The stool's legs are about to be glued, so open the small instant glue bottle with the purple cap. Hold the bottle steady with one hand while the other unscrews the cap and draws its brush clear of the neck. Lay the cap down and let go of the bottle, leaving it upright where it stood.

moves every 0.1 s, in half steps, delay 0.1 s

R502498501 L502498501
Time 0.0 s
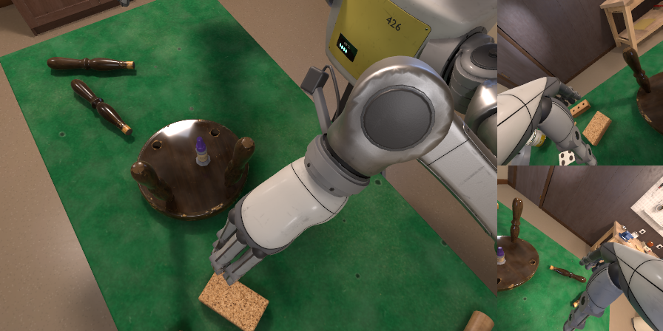C562 R461590388500600500417500444104t509490633i525612635m507613635r489613631e463571480 L508603280500600500583500556104t509510633i525388635m506387635r489387631e602591260

Ri499500500m500498500
Ri497500500m499479498r500489501
Ri494500500m498453484r499455493
Ri493500499m500442458r499437468
Rm501460454r500448443
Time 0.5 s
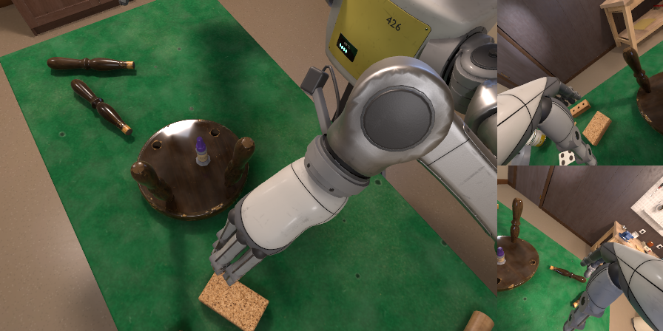C562 R461590387500600500417500444081t509490633i519612635m505563616r488566621e463571480 L508603280500600500583500556104t509510633i525388635m506387635r489387631e602591260

Rm502484468r500477450
Rr501495478
Rm500499493r501500493
Rr501501497
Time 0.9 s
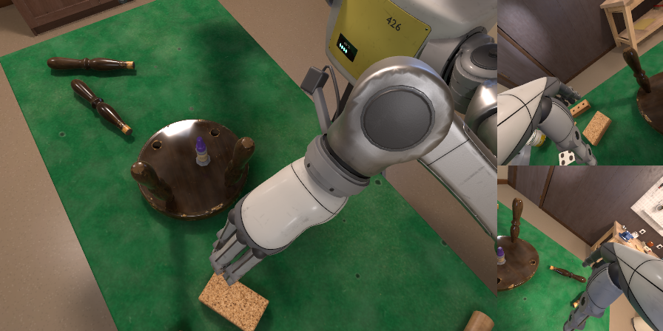C562 R461590387500600500417500444074t509490633i517612634m507547583r489542574e463571480 L508603280500600500583500556104t509510633i525388635m506387635r489387631e602591260

Rm500500497
Li498500500m499514500r500505501
Li495500500m498542489r499529498
Li493500500m500559463r499563474
